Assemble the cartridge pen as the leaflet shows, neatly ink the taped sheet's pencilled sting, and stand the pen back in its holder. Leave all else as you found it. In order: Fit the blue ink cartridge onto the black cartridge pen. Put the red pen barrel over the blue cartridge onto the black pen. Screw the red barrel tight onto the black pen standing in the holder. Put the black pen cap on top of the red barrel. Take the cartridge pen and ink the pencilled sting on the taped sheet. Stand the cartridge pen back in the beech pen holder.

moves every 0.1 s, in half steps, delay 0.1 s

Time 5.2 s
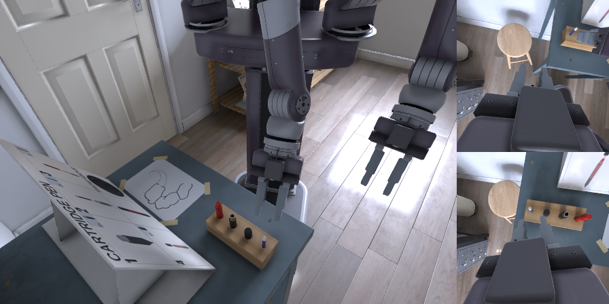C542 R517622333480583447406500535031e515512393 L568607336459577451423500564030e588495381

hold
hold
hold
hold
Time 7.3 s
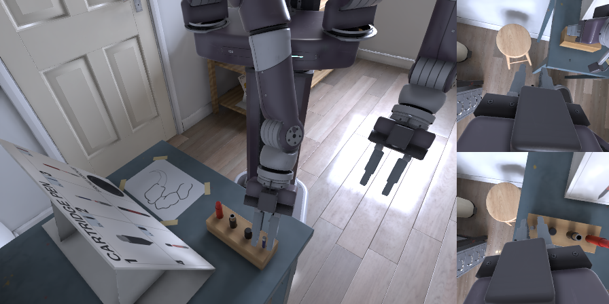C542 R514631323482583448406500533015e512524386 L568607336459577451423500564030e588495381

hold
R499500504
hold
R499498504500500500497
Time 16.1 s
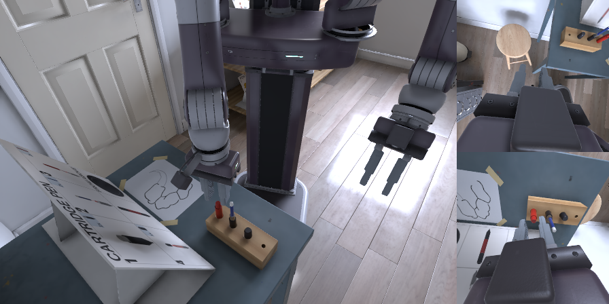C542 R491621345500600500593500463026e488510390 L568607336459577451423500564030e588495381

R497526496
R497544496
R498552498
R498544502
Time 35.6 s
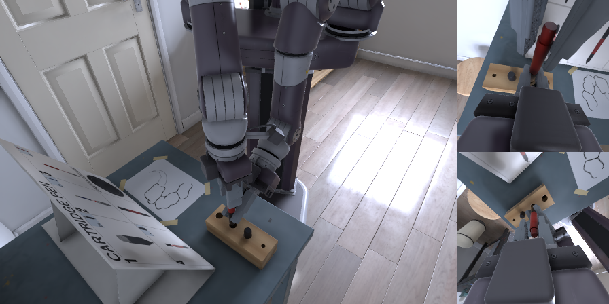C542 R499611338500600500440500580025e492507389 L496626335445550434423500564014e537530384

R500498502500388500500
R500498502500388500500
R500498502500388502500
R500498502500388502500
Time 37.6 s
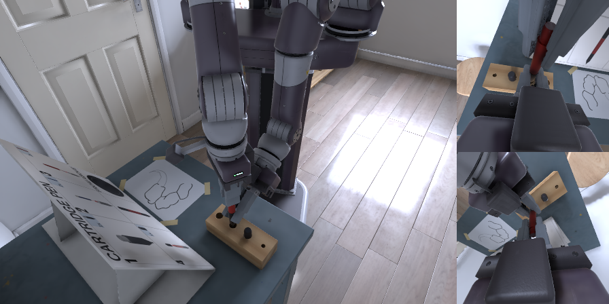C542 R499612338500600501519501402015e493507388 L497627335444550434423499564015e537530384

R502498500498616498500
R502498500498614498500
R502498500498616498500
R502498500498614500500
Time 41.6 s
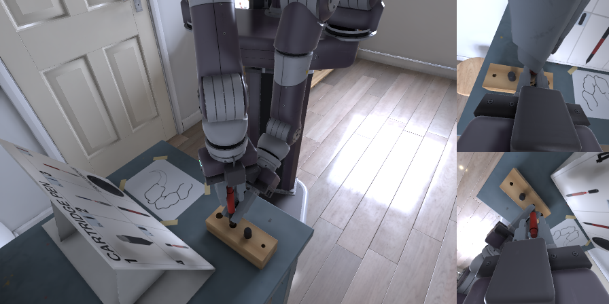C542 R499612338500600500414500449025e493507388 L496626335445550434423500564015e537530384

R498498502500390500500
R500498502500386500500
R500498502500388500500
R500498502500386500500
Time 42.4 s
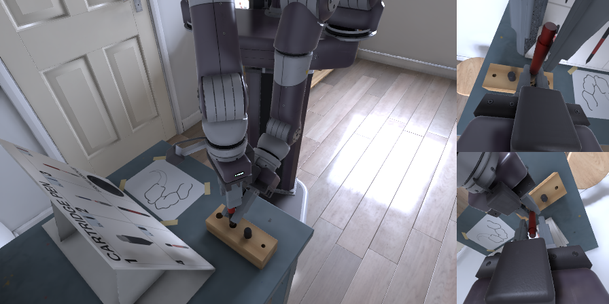C542 R499612338500600501566500425025e492507388 L496626335445550434423500564015e537530384

R500498502500388500500
R500498502498402500486
R500498502498482500500
R500498502500562500500
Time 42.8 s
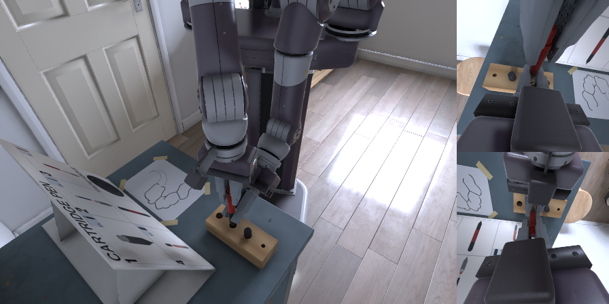C542 R499612338500600500593500462015e492506388 L496626335444550434423499564015e537530384

R502498502500604500494
R502498502500614500500
R502498502500616500500
R502498502500614498500
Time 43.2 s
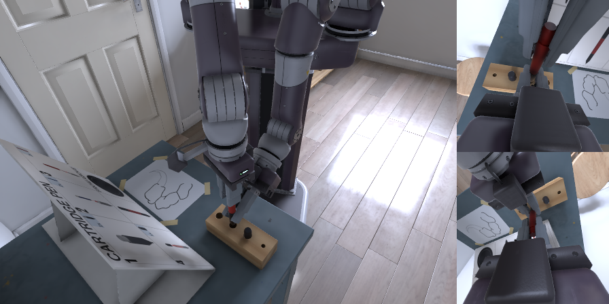C542 R499612338499600501538501408015e493507388 L497627335444550434423499564015e537530384

R502498500498614498500
R502498500498614498500
R502498500498614500500
R502498500498614500500
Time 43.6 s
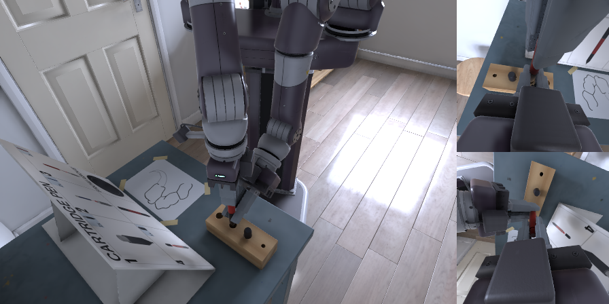C542 R499612338500600501457500410016e493507388 L496626335444550434423500564015e537530384

R502498500498614498500
R500498500498612498500
R500498502500614500500
R500498502500612500500
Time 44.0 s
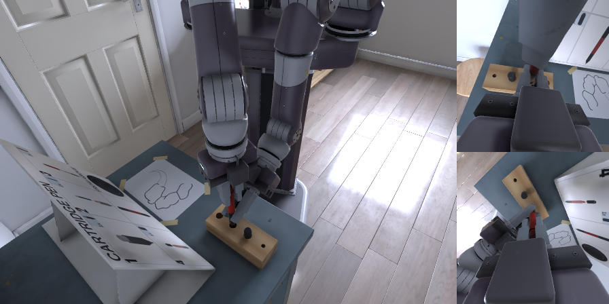C542 R499612338500600501402500481015e492507388 L496626335444550434424500564015e537530384

R500498502498614500500
R500498502498616500504
R500498502500614500500
R502498502500614498500
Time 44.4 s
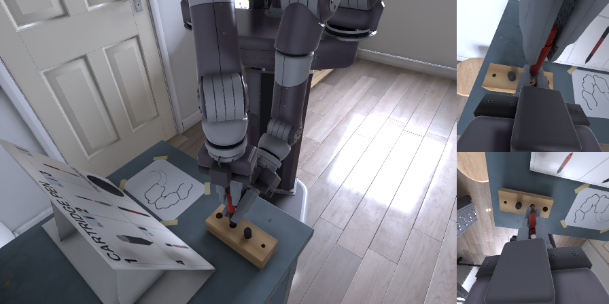C542 R499612338500600500414500551016e493507388 L497626335444550434423499564015e537530384

R502498502500614498500
R502498502498614498500
R502498500498614500500
R502498500498612500500
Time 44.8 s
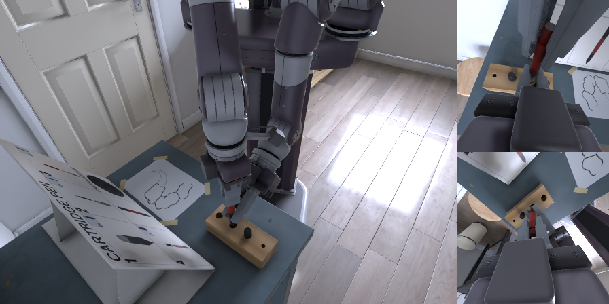C542 R499612338499600500480499598016e493507388 L496626335444550434424500564015e537530384

R500498500498614498500
R500498500498614498500
R500498500498614500500
R500498500498606500500
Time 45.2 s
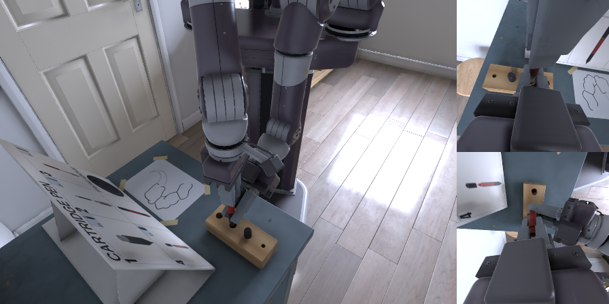C542 R499612338500600501567500575016e493507388 L496626335444550434424500565015e537530384

R500498500498566500500
R500498502498526500500
hold
hold
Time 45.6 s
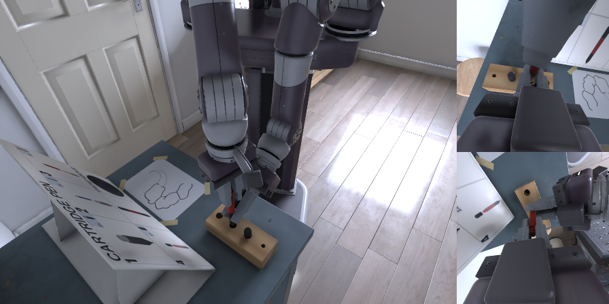C542 R499612338500600500580500560015e493507388 L496626335444550434423500564015e537530384

R500498502500468500510
R500498502500434500500
R498498502498408500500
R500498502498396500500
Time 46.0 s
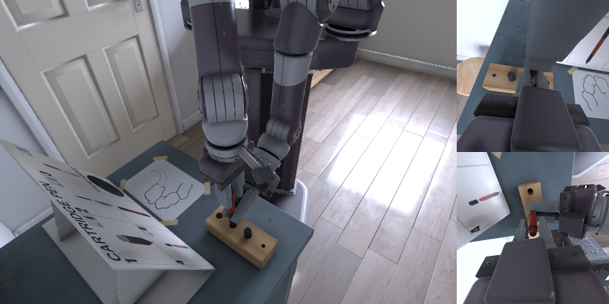C542 R499612338500600500540500591025e492507388 L496627335445550434423500564015e537530384

R500498502500388500500
R500498502500388500500
R500498502500388500500
R500498502500388500500
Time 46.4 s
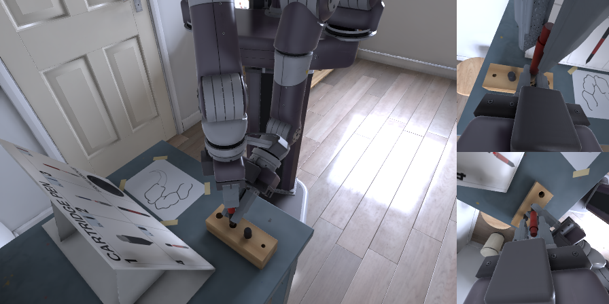C542 R499612338500600500459500591025e492506388 L496626335445550434423500564015e537530384

R500498502500386500500
R500498502500388500500
R500498502500388500500
R500498502498386500500
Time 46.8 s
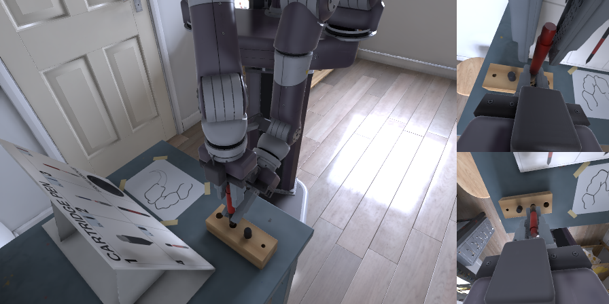C542 R499612338501600500409500542025e492507388 L496626335445550434423500564015e537530384

R500498502498386500500
R500498502500388502500
R500498502500388502500
R500498502500388500500
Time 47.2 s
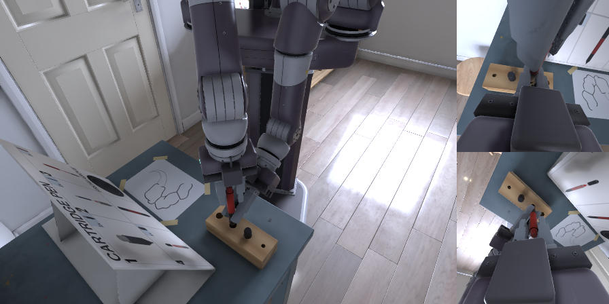C542 R499612338500600500408500460025e493507388 L496626335445550434423500564015e537530384

R500498502500388500500
R500498502500388500500
R500498502500388500500
R500498502500386500500
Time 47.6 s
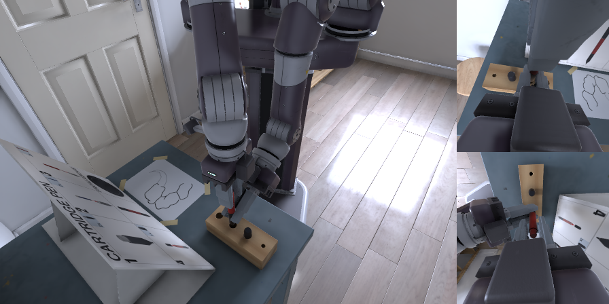C542 R499611338500600500468501405025e492507388 L496626335445550434423500564015e537530384

R500498502500388500500
R500498502498390500500
R500498502498388500500
R500498502500388500500
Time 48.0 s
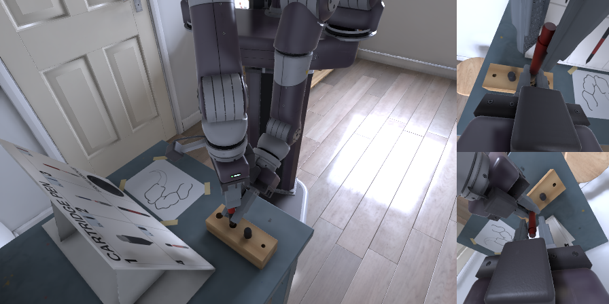C542 R499611338500600500548500412025e492506388 L496626335445550434423500564015e537530384

R500498502500400502500
R500498502500418500500
R500498502500454500500
R498498502498484500500
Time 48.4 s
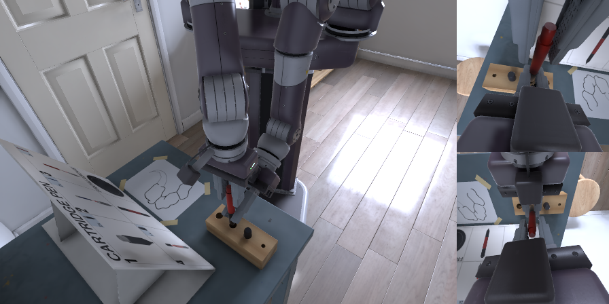C542 R499611338500600501588500453025e493507388 L496626335445550434423500564015e537530384

Re499514508
R500498502500500500485
hold
hold
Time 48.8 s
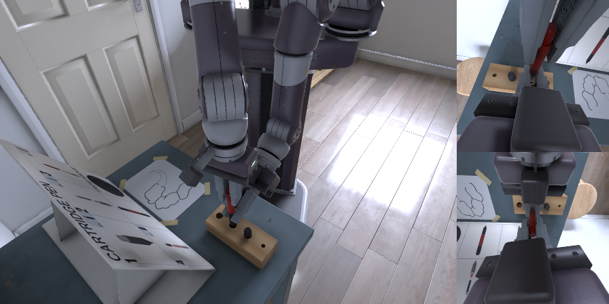C542 R499611338500600500589500454015e493507388 L497627335445550434423499564015e537530384

hold
R502498502500506500500
R500498502500532500494
R500500502500564500500
R502500502498592498500
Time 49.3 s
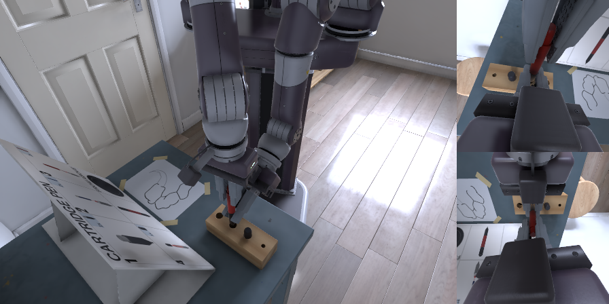C542 R499611338499600501581501441015e492507388 L496627335444550434423499564015e537530384

R502498502498608500500
R502498502500614500500
R502498502500614498500
R502498500498614498500
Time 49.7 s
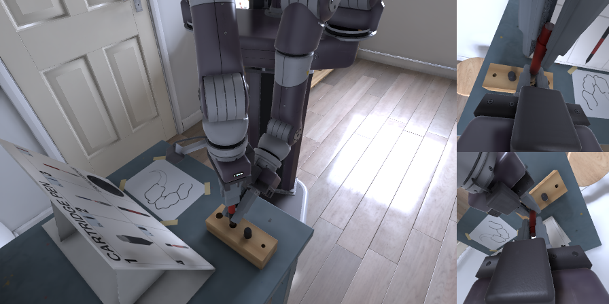C542 R499612338499600501518501402016e493507388 L496627335444550434424499564015e537530384

R502498500498618498500
R502500500498616498500
R500500502498612500500
R500498500498614500500
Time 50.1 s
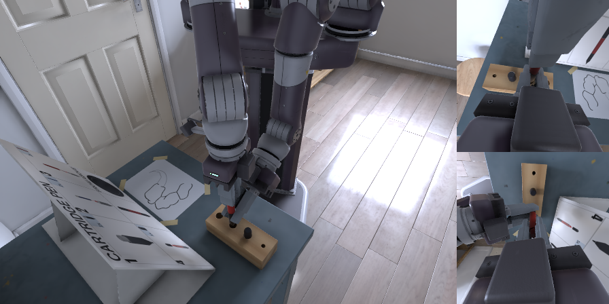C542 R499612338500600501431500428015e493507388 L496627335444550434424500565015e537530384

R500498502500616500500
R500498502500616500500
R500500502498614500500
R500498502498612500500
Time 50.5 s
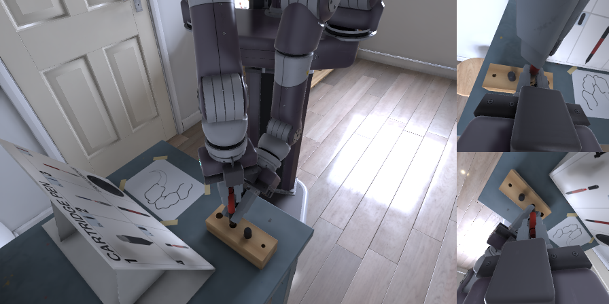C542 R499611338500600500400500503015e492507388 L496626335444550434423500564015e537530384

R500498502498614500500
R503498504500616498500
R502498502500614498500
R502498502500616498500
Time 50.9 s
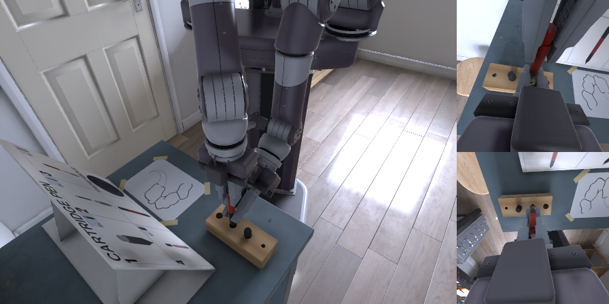C542 R499612338500600500428500569015e492507388 L497627335444550434423499564015e537530384

R502498502500614498500
R502498502498614498500
R502498500498614500500
R502498500498612500500
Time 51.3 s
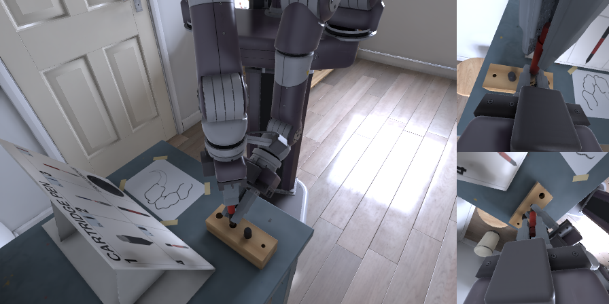C542 R499611338500600501513499599015e493507388 L496626335444550434423500564015e537530384

R500498500498612500500
R500500502498600498500
R500500502498580500500
R500498502498548500500
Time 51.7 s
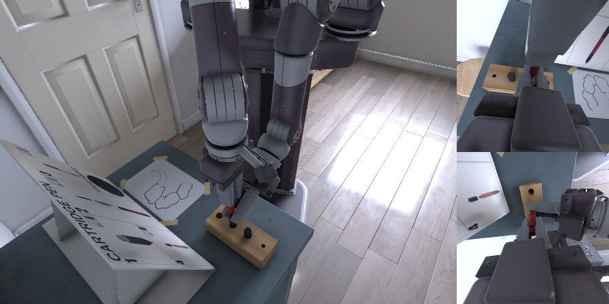C542 R499612338500600501571499570015e492507388 L496627335444550434424500565015e537530384

R500498502498518500500
hold
hold
R500498502498456500510
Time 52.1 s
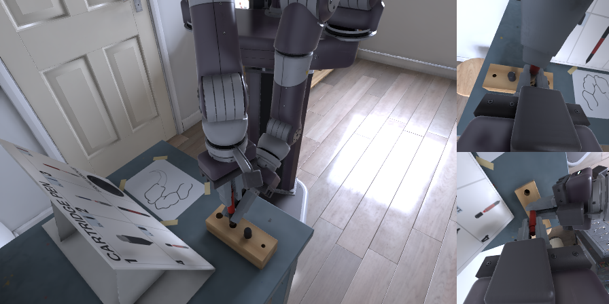C542 R499611338500600500580500560015e492507388 L496626335444550433423500564015e537530384

R500498502498410500500
R498498502500390502500
R500498502500390502500
R500498502500388500500
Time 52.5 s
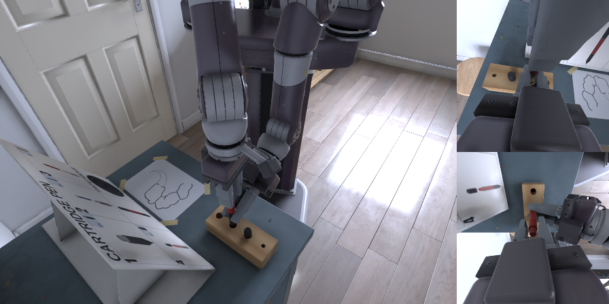C542 R499611338500600500520500598025e493507388 L496626335445550434423500564015e537530384

R500498502500386500500
R500498502500388500500
R500498502500388500500
R500498502500390500500
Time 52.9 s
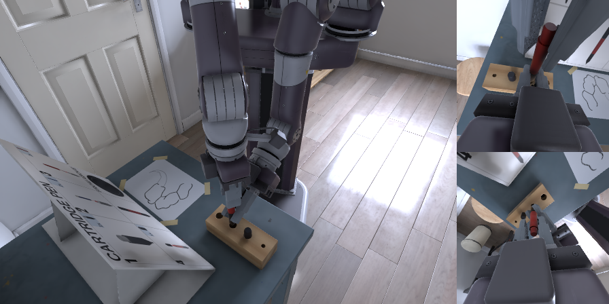C542 R499611338500600500449500586025e493507388 L496626335445550434423500564015e537530384

R500498502500400500500
R500500502500438500500
R500500502500476500500
R500498502
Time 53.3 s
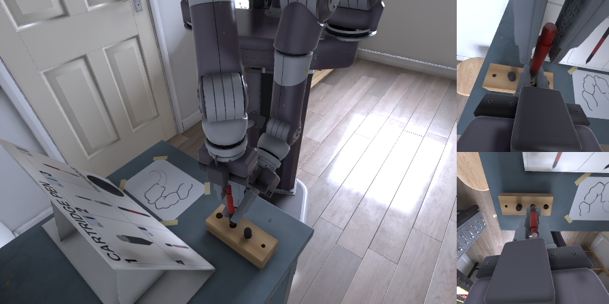C542 R499612338500600500410500543025e492507388 L496626335445550434423500564015e537530384

R500498502500500500485
R500498502
hold
hold
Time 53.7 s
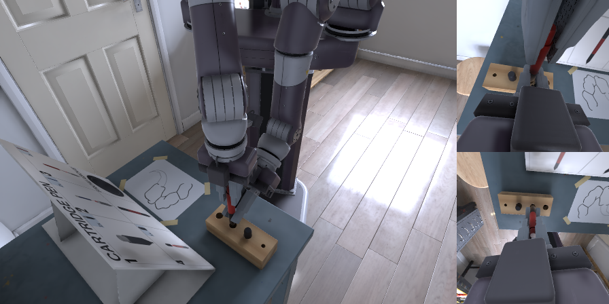C542 R499612338500600500410500543015e492507388 L497626335445550434423499564015e537530384

R502498502500508500500
R502498502500546500493
R502498502500586500500
R500498502498606498500
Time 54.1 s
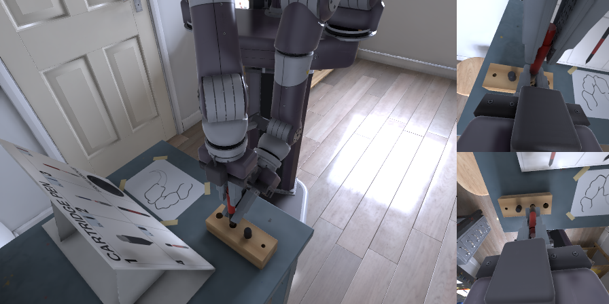C542 R499612338500600501427499569015e493507388 L497626335444550434423499564015e537530384

R500498500498614498500
R502498500498616498500
R502498500498614500500
R502498500498616500500
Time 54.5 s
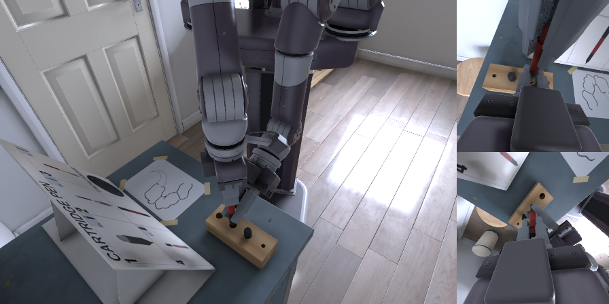C542 R499612338499600500502500600015e493507388 L496626335444550434424500564015e537530384

R502498500498614498500
R500498502498612498500
R500498502498604500500
R500498502498566500500
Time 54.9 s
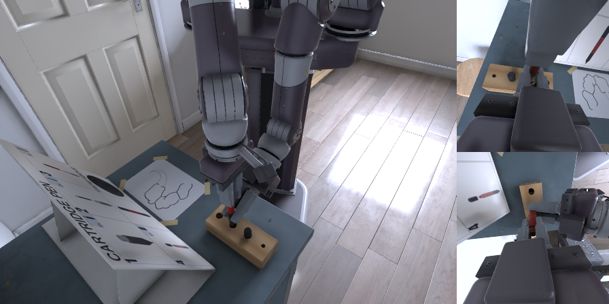C542 R499612338500600500573500568015e493507388 L496626335444550434424500565015e537530384

hold
R501498504500506500500
hold
L500498500502498500512
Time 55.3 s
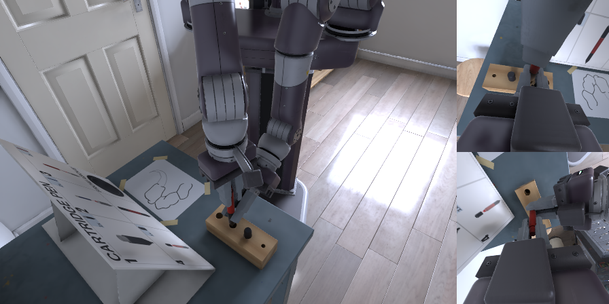C542 R499612338500600500580500560015e493507388 L496626335444550434424500565014e537530384

hold
hold
hold
hold
hold
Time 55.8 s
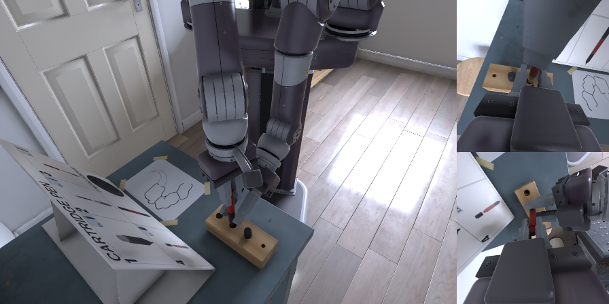C542 R499612338500600500580500559015e493507388 L496626335445550434423500564027e537530384

L508494511
R500500502 L517488520
R500508502 L531476534
R500518502 L547468546
R500524502 L567464541502500498500
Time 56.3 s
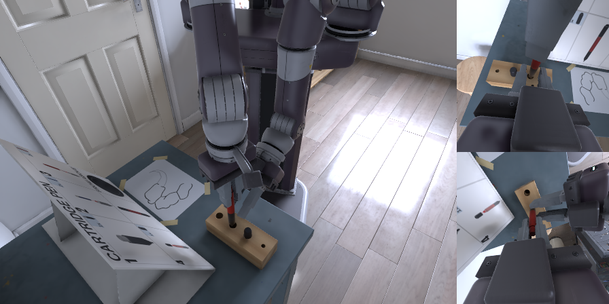C542 R499614338500600500580500559015e493508388 L503622342445551434423500564027e540524386

R500526502 L583464526507500495500
R498524502 L592470507509500493500
R498518502500500502511 L598476492511500490500
L599478485513500490500
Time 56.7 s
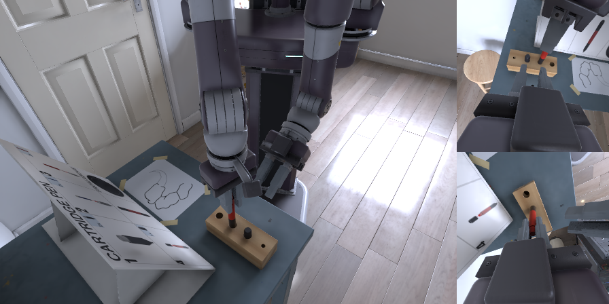C542 R499618338500600500580500559015e493512386 L519616344447556437423500564027e554514383

R500502502 L601478483513500490500
R500498502 L601478483512498488500
L601480483512498488500
L601480483512500488500
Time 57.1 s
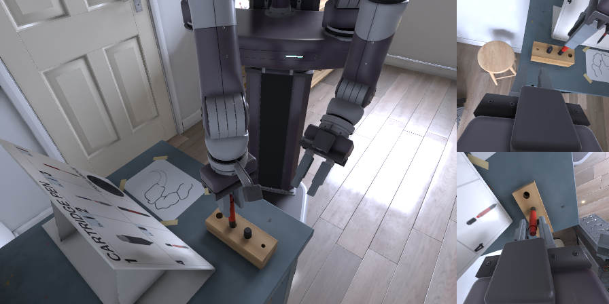C542 R499619338500600500580500559026e493512386 L541612341452566442423500564027e572504380

L601480483512500488500
L595480484513500490500
L583482486511500490500
L559486491507498493500
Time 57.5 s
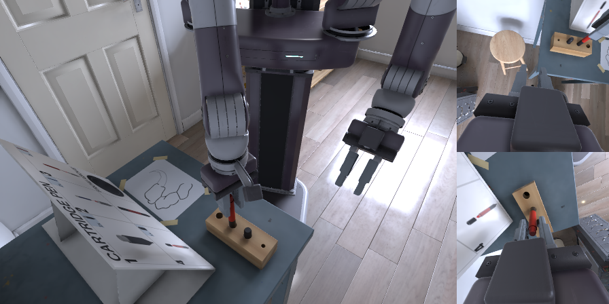C542 R499619338500600500580500559026e493512386 L561608337456574449424499564027e585497381

L538490494503498495500
L518494497
L504498499502500498500
L500498502
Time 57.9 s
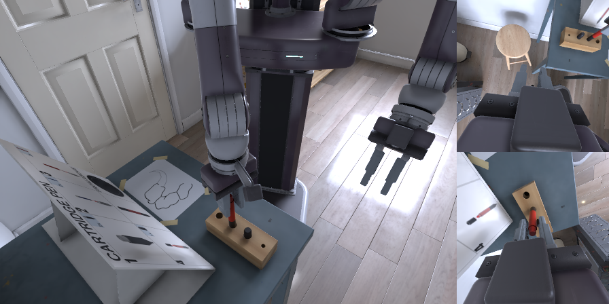C542 R499619338500600500580500559026e493512386 L568607336459577451423500564027e588495381

hold
R498496502500498500504
R498490502500484500500
R498482502500468498500
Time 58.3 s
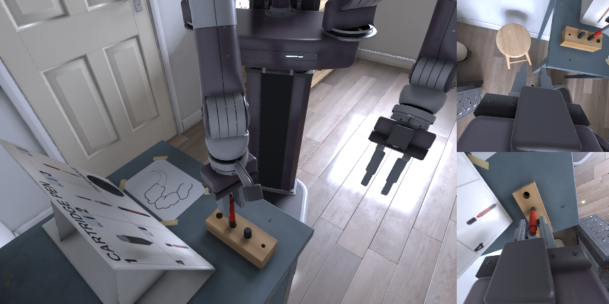C542 R499619338499600500579500561030e493512386 L568607336459577451423500564027e588495381

R500472502500450498500
R500464502500434500500
R498460502500428500500
R499462504502428500500
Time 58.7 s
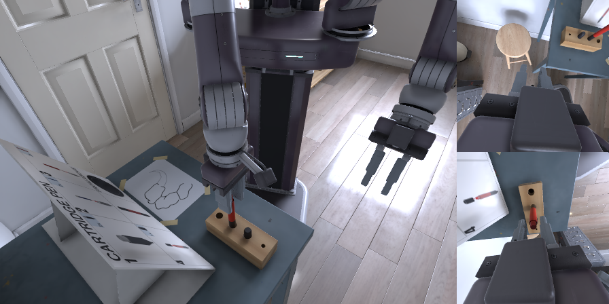C542 R499613337500600500549500587030e492507388 L568607336459577451423500564027e588495381

R505468505500428500500
R513476506498428500500
R521486505492430501500
R527498504484434500500
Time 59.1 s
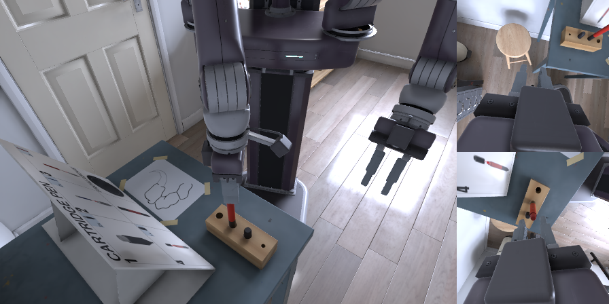C542 R501607338500600499497501600030e494503391 L568607336459577451423500564027e588495381

R531506502470444500500
R530506498455456498500 L498498502
R532504495441470495500
R531502493434484490500
